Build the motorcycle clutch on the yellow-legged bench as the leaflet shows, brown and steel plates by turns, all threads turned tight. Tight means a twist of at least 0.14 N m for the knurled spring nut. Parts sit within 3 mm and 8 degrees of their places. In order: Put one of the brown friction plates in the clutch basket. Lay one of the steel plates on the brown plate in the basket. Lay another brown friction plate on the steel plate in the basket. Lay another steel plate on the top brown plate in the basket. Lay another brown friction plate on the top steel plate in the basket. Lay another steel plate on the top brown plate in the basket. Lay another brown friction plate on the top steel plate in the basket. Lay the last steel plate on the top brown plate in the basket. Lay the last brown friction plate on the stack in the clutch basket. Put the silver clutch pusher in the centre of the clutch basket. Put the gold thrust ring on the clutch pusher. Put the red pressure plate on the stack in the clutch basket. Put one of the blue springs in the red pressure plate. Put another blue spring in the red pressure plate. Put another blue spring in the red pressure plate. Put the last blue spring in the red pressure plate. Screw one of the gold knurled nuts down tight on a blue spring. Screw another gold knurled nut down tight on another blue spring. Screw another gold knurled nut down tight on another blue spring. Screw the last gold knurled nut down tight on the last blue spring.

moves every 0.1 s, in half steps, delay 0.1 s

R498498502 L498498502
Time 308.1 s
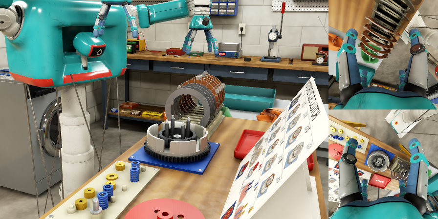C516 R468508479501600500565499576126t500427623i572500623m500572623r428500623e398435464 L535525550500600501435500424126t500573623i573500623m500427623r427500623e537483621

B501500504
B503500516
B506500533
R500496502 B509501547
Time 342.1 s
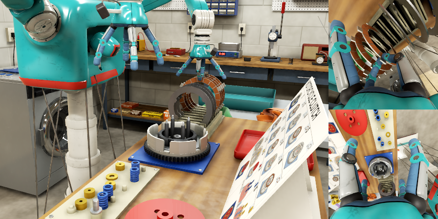C516 R481521431500600500477500597126t500427623i572500623m500572623r428500623e410460416 L536551547500600500464500407000t500505622i589500614m500495622r411500615e517462607

hold
L498492502i494500504
L498472502i494500503r504500502
L498446500i494500503r504500502
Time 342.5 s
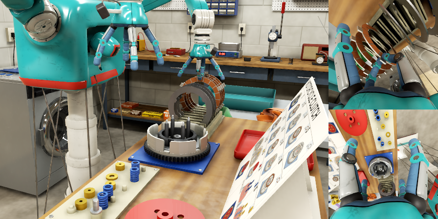C516 R481521431500600500477500597126t500427623i572500623m500572623r428500623e410460416 L536548547500600500464500407000t500505622i583500618m500495622r417500618e516461608

L500418500i495500503r505500503
L500396500502500500500i495500502r505500502e475454512
L500388500e471452510
L498386498498500502500
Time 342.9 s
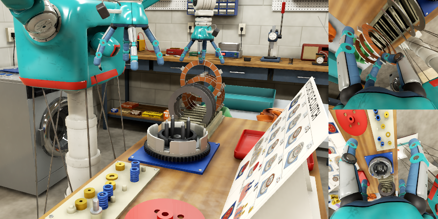C516 R481521431500600500477500597126t500427623i572500623m500572623r428500623e410460416 L537528547500600500463500407000t500505622i576500621m500495622r423500621e511452611

L497392490486500507500r502500501
L498404478475500514500
L498440468464500523500
L495476460456500527500
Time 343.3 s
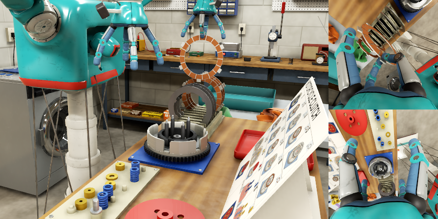C516 R481521431500600500477500597126t500427623i572500623m500572623r428500623e410460416 L536509542490598482464480409000t500505622i575500622m500495622r424500622e511451617

L497500456452500530500e528546530
L495512454452500530500e530556528
L490518453450498528500
L486526451450496526500
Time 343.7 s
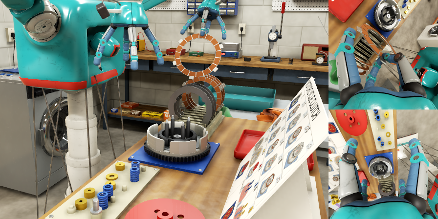C516 R481521431500600500477500597126t500427623i572500623m500572623r428500623e410460416 L534511531470581449473442423000t500505622i575500622m500495622r425500622e518463623

L480534449449490522500
L472542448449484518500
L460550447453474512500
L452554447456466505500
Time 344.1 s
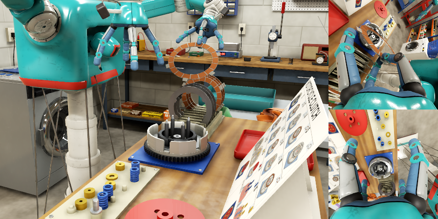C516 R481521431500600500477500597126t500427623i572500623m500572623r428500623e410460416 L529520519470552420491415448000t500505622i575500621m500495622r425500622e523480629

L446552452462462499500
L445550458470458496500
L445546460475456494500e504496448
L447544460477456492500e507518427
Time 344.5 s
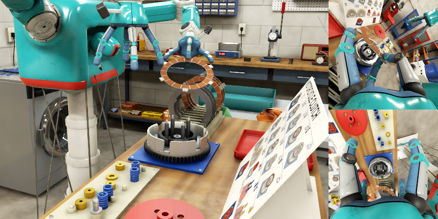C516 R481521431500600500477500597126t500427623i572500623m500572623r428500623e410461416 L518531508498532405501405468000t500505622i575500621m500495622r425500622e524485624

L451550460481452489500e508562415
L448552454481448489500e500598398
L446556446479446490500e481622375
L445558440477448490500e456632367
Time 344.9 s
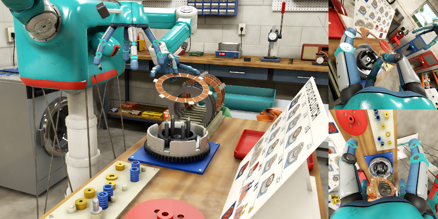C516 R481521431500600500477500597126t500427623i572500623m500572623r428500623e410460416 L508544497535517408503402483000t500506622i575500621m500495622r425500622e524504602

L452564443479452490500
L462572455479460492500
L474566472484472495500
L487548487490486497500
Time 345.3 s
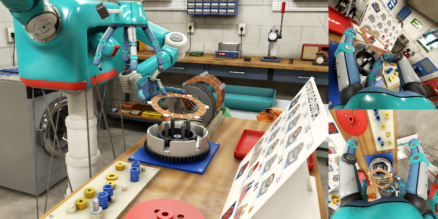C516 R481521431500600500477500597126t500427623i572500623m500572623r428500623e410461416 L500559487561503421501400497000t500506622i575500621m500496621r425500622e509530582

L496528496494496498500
L498512500
hold
hold
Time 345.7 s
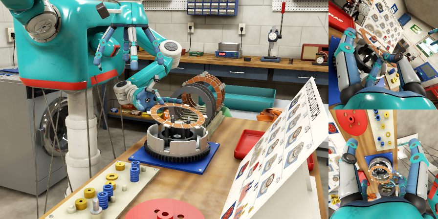C516 R481521431500600500477500597126t500427623i572500623m500572623r428500623e410461416 L500563487563500422500400500000t500506622i575500621m500496621r425500622e506533581

hold
L500510502
L500524502
L498532500502500500500
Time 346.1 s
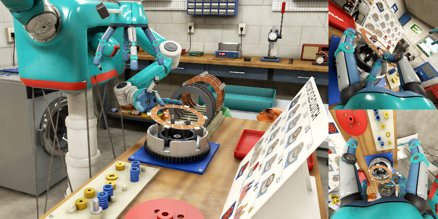C516 R481521431500600500477500597126t500427623i572500623m500572623r428500623e410461416 L500566487563501422500400499000t500506622i575500621m500496621r425500622e506535581

L498532500502500502500
L498530502
L498528502
L498528500
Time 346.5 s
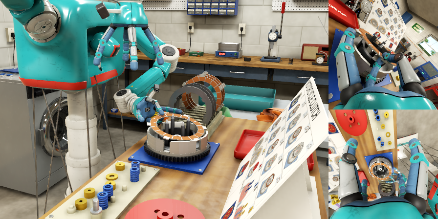C516 R481521431500600500477500597126t500427623i572500623m500572623r428500623e410461416 L500574487563502422501400498000t500506622i575500621m500496621r425500622e503539581

L498528500e488512495
L498524500e487510493
L498518502
L498510502
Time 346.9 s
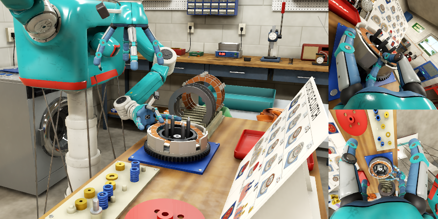C516 R481521431500600500477500597126t500427623i572500623m500572623r428500623e410460416 L500579487563502422501400498000t500506622i575500621m500496621r425500622e501541580

hold
Lt500475479m500533468
hold
L498498500
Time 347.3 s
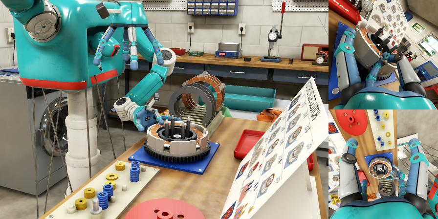C516 R481521431500600500477500597126t500427623i572500623m500572623r428500623e410460416 L500580487563502422501400498000t500506622i575500621m500496621r425500622e501541580

hold
hold
hold
L498500500498500498500t500478483m500529474
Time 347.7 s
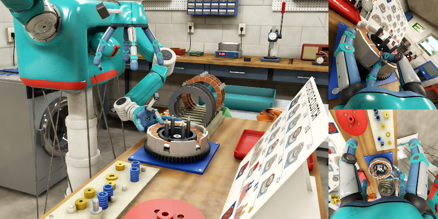C516 R481521431500600500477500597126t500427623i572500623m500572623r428500623e410460416 L500580487563502422501400498000t500506622i575500621m500496621r425500622e501541580

L498500502496500496500t500490494m500514491
Lt500501500m500499500
L496500502t500502500m500498500
L491504509t500502499m500496500
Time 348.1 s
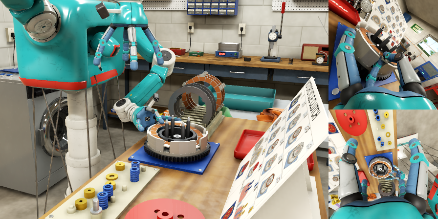C516 R481521431500600500477500597126t500427623i572500623m500572623r428500623e410460416 L500580487563500422500400500000t500509623i575500621m500496621r425500622e500542580

L485508517t500501499m500496500
L482508523t500501499i503500499m500494501r497500499
L480500526m500494501
L486464521506508500500i502500499r498500499
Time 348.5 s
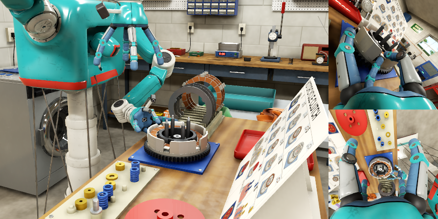C516 R481521431500600500477500597126t500427623i572500623m500572623r428500623e410460416 L496582492563500422500400500007t500511622i577500621m500490622r422500621e500544582

L495428514514516499500i503500498r497500498
L503406510520522500500t500501501i510500494m500499501r490500494e570404519
L505400510522530500500i514500492m500499501r489500493e570380523
L509412513522540498500t500501501i511500493r487500492e567370543
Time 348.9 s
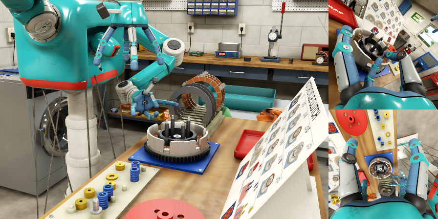C516 R481521431500600500477500597126t500427623i572500623m500572623r428500623e410460416 L496563494549511413499401487010t500512623i586500616m500488623r415500617e514524587

L515432517522548496500t500501500i508500494r490500493
L519450519520552497500t500501500i506500495m500499500r493500494
L523462518518552499500
L523468518516552499500
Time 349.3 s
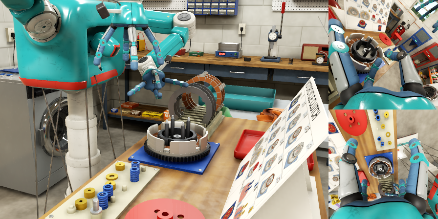C516 R481521431500600500477500597126t500427623i572500623m500572623r428500623e410460416 L499552498514524404489404474012t500513623i595500610m500487623r406500611e523499600

L521468516516552499500r497500497
L519470515516552499500i501500499r497500497
L519472515518550497500
L523476516520548497500e501560546
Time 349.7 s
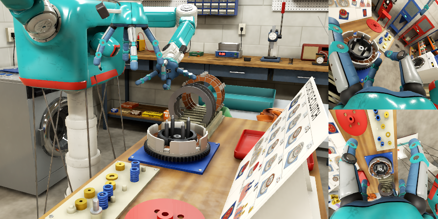C516 R481521431500600500477500597126t500427623i572500623m500572623r428500623e410460416 L503546501478536409477408469013t500513623i596500609m500487623r408500612e525498615

L523474516518550497500e498562520
L521472516518552499500e497536488
L519472517520552498500
L519474517526548494500
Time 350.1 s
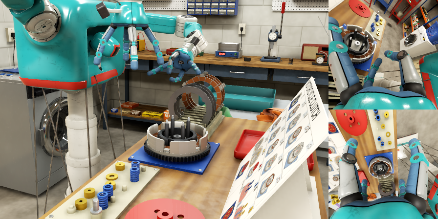C516 R481521431500600500477500597126t500427623i572500623m500572623r428500623e410460416 L508540506448548429463413468013t500513623i596500608m500487623r408500612e525505614

L522476520533538487500
L522484522539516479500
L518496523540496471500
L516504523538482469500
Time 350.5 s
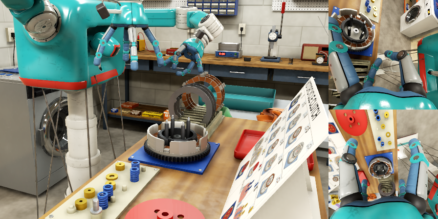C516 R481521431500600500477500597126t500427623i572500623m500572623r428500623e410460416 L513538511448571453447430452013t500513623i596500608m500487623r408500612e524491605

L513510519534474467500
L511512517534470467500
L511510517534470467500
L511510517532472468500e467422462
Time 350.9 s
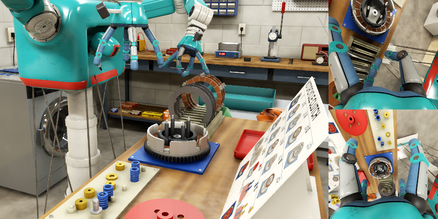C516 R481521431500600500477500597126t500427623i572500623m500572623r428500623e410460416 L517541515476591467446459426013t500513623i596500608m500487623r408500612e520474602

L511512515532472468500
L511512515532472468500
L511510513530474470500
L509508509522480478500
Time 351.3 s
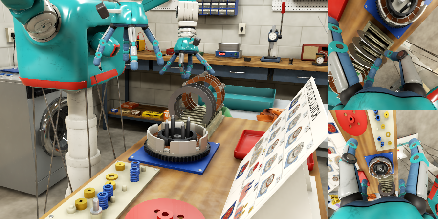C516 R481521431500600500477500597126t500427623i572500623m500572623r428500623e410460416 L521544518504599487458490410013t500513623i596500608m500487623r408500612e512461590

L507504508515486485500
L502500506507492491500
L498498502
hold
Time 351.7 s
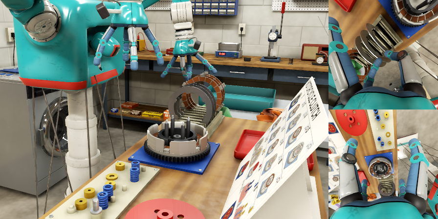C516 R481521431500600500477500597126t500427623i572500623m500572623r428500623e410460416 L522545520512599495464500407013t500513623i596500608m500487623r408500612e509459586

hold
L498510498
L498524496
L498528498
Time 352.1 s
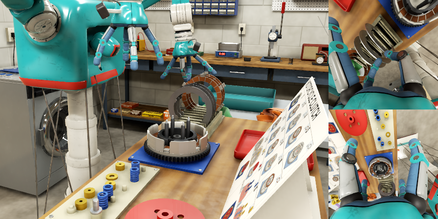C516 R481521431500600500477500597126t500427623i572500623m500572623r428500623e410460416 L522548519512599495464500407013t500513623i596500608m500487623r408500612e509461585

L500526498
L500522498
L500516500t500496500m500503500r496500496
L500508500m500504500
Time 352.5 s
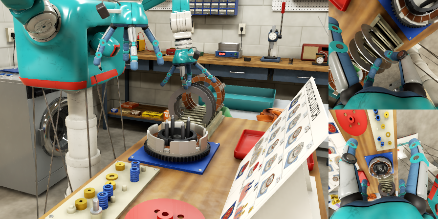C516 R481521431500600500477500597126t500427623i572500623m500572623r428500623e410460416 L522553519512599495464500407012t500512623i596500608m500487623r408500612e510464583

Lt500495500m500504500
Lt500495500m500505500
Lt500495500m500505500
Lt500495500m500505500
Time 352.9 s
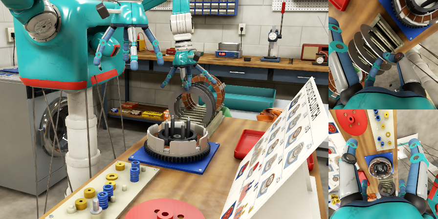C516 R481521431500600500477500597126t500427623i572500623m500572623r428500623e410460416 L522554519512599495464500407001t500506623i596500608m500492623r408500612e510464583

Lt500499500m500502500
Lt500490493i498500502m500516489r497500497
L498498502t500480484i496500504m500530475r499500500
Lt500473476i495500504m500536463r502500502
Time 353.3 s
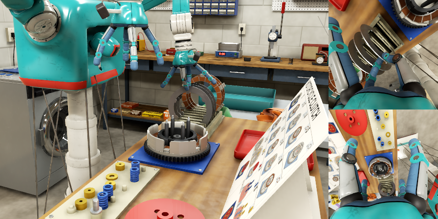C516 R481521431500600500477500597126t500427623i572500623m500572623r428500623e410460416 L522554519512599495464500407000t500504622i595500609m500494623r408500612e510464583

Lt500475478i495500504m500535465r504500503
Lt500475479i495500504r505500504
L500492502i495500504r505500504
L500472500i494500504r504500503
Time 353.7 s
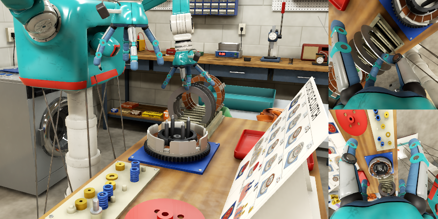C516 R481521431500600500477500597126t500427623i572500623m500572623r428500623e410460416 L522554519512599495464500407000t500503622i589500614m500495622r412500616e510464584

L498444500
L498414500i495500503
L498396500i494500503e479450520
L500386500
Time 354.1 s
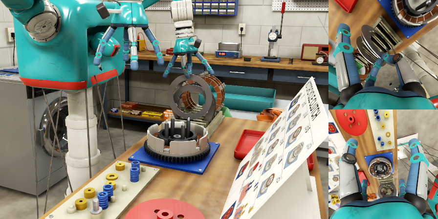C516 R481521431500600500477500597126t500427623i572500623m500572623r428500623e410460416 L522538519512599495463499407000t500503622i583500618m500494622r415500617e507456587

L498386500i495500503
L500392500488500507500i495500503
L504404498473500514500
L508434499461500521500
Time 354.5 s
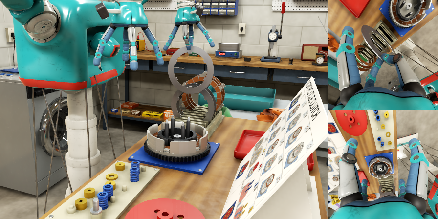C516 R481521431500600500477500597126t500427623i572500623m500572623r428500623e410460416 L522515518507599485464488408000t500503622i577500622m500494622r415500618e506449596

L508468497454500526500i499500500
L508492495452502528500
L506506494450502528500
L505514492450500528500e541568565
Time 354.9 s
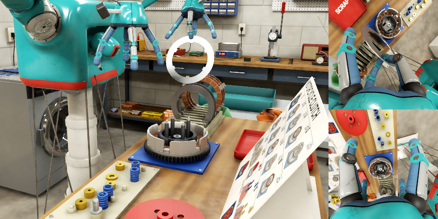C516 R481521431500600500477500597126t500427623i572500623m500572623r428500623e410460416 L524512516488586451469450419000t500503622i576500622m500495622r415500618e515458613

L503518490450500528500
L501522486450500526500
L497530482450496524500
L486538479449488520500
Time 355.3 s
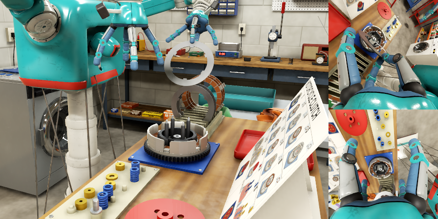C516 R481521431500600500477500597126t500427623i572500623m500572623r428500623e410460416 L524517512474558423483419444000t500504622i576500622m500495622r415500618e523478624

L478546476451480516500
L468552470455472509500
L457554467460464505500
L454550469468460502500e502494450
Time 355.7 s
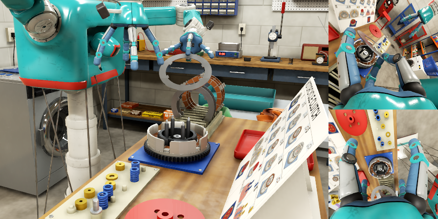C516 R481521431500600500477500597126t500427623i572500623m500572623r428500623e410460416 L519529506489528405498404472000t500504622i576500622m500495622r415500618e525492625

Re500500500 L456546471478458498500e503506434
L462550471484454495500t500474477i499500500m500534467e500538418
L457554465485450493500e492564398
L451562460487446493500e477592379
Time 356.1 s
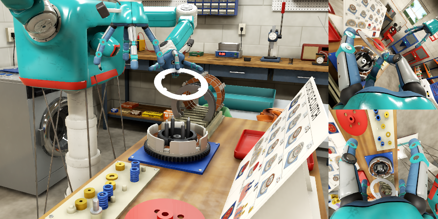C516 R481521431500600500477500597126t500427623i572500623m500572623r428500623e410460416 L510540498522514404502401486000t500504623i575500622m500495622r415500618e525499607

L450560452487444491500e456608371
L457564455487448493500
L463574463486458495500
L474572474486470495500
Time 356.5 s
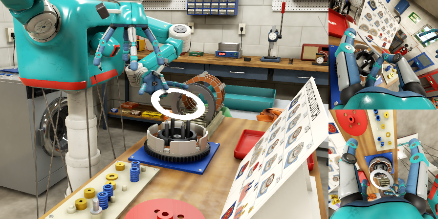C516 R481521431500600500477500597126t500427623i572500623m500572623r428500623e410460416 L502556489556505418501400494000t500504622i575500622m500495622r415500618e513523584

L485550487490484497500
L496526496494494498500
L498512500
hold
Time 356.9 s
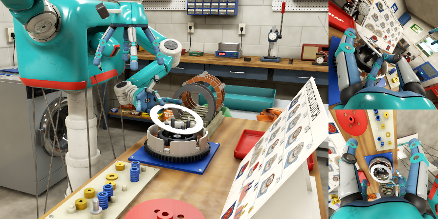C516 R481521431500600500477500597126t500427623i572500623m500572623r428500623e410460416 L500564487563501422500400499000t500504622i575500622m500495622r415500618e506532580

hold
L500496500
hold
L500496500498500498500m500533468
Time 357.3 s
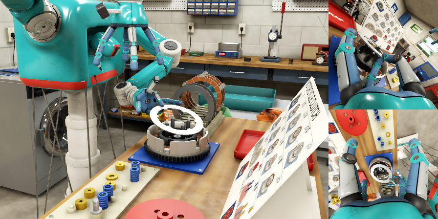C516 R481521431500600500477500597126t500427623i572500623m500572623r428500623e410460416 L500564487563501422500400499000t500504622i575500622m500495622r415500618e506532580

hold
hold
L500508498
L502518496
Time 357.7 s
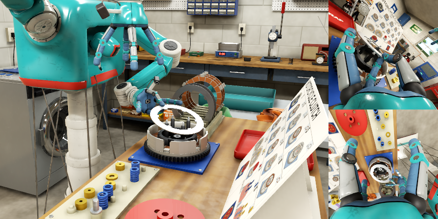C516 R481521431500600500477500597126t500427623i572500623m500572623r428500623e410460416 L501565487563500422499400500000t500504622i575500622m500495622r415500618e506533580

L502524496500498500500
L500526498
L498526500
L498526500
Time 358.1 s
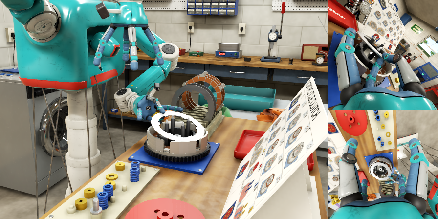C516 R481521431500600500477500597126t500427623i572500623m500572623r428500623e410460416 L501572486563500423500400499000t500504622i575500622m500495622r415500618e503537579

L496522502
L496520504e492508497
L496516504
L496512504
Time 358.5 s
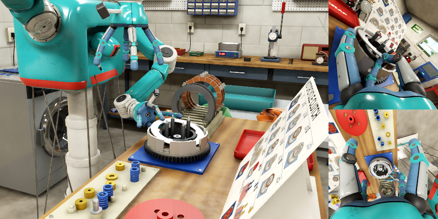C516 R481521431500600500477500597126t500427623i572500623m500572623r428500623e410460416 L501577486563500423500400500000t500504622i575500622m500495622r415500618e502539579

L494508504
hold
hold
L498496500
